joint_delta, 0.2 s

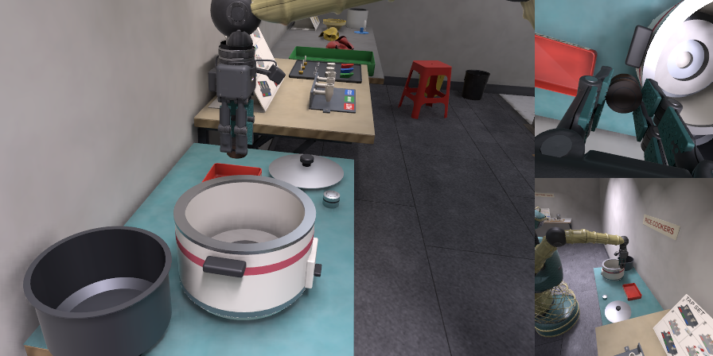R joints 136 18 40 77 -38 -77 17, 850 -120 223, -1 0 -100, -26 96 1, 37. Torso joints 431. Camera 473 541 545, 37 -80 -47, -90 -44 3

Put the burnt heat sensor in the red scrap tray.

R476512490458487491462464
